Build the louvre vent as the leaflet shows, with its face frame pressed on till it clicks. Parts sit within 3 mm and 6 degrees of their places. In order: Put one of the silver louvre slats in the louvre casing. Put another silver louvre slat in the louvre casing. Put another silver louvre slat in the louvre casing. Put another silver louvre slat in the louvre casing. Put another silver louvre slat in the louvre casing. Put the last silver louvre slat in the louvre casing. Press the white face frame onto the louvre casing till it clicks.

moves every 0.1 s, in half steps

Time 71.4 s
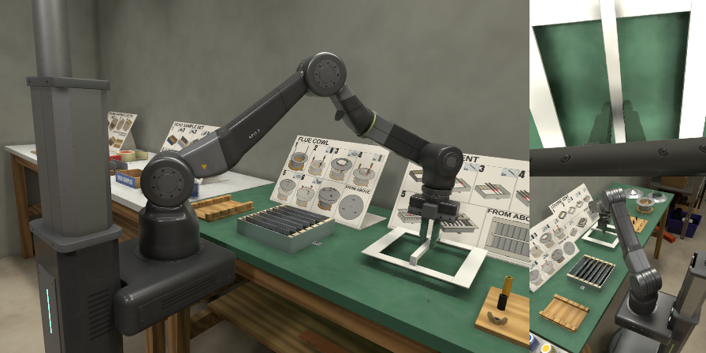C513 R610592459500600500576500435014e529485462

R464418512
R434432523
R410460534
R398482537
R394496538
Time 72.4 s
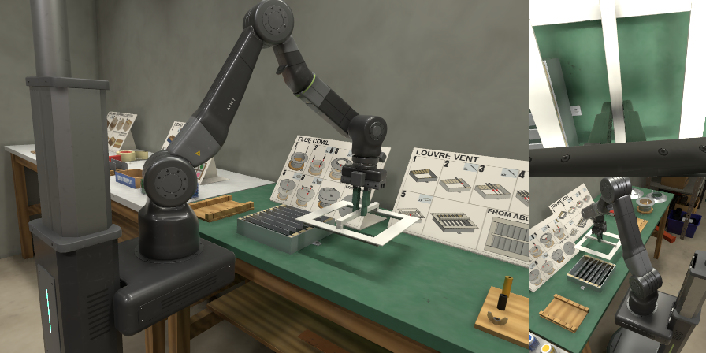C513 R566577477501600500575499434014e496457468

R397496548
R400496549
R400496549
R400496551
R400496551
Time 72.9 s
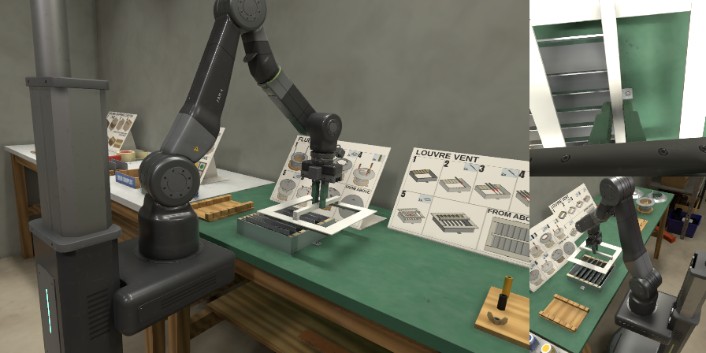C513 R542577489501600500575499434014e479450471

R404498550
R418504542499500502500
R437510533
R464516519
R485520506
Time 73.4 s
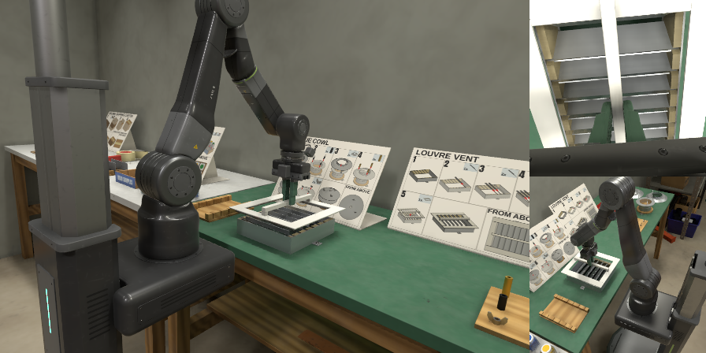C513 R520579501500600499575499434014e470448474

R498512501
hold
hold
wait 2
R499498498
hold
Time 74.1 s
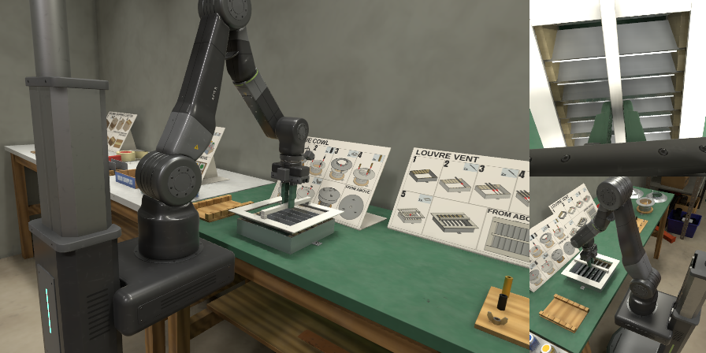C513 R520582501500600499575500434014e471449475

R499498498
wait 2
R500504500502500499500
R500512500
R498516499
R498514499
